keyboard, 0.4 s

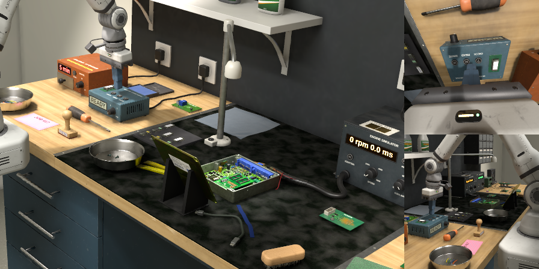R -226 696 2042, 8 99 8, -69 0 72, 0. Camera 796, 2 38 92, 100 -6 0

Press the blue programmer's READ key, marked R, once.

> d6 f10 s10 k2 j2
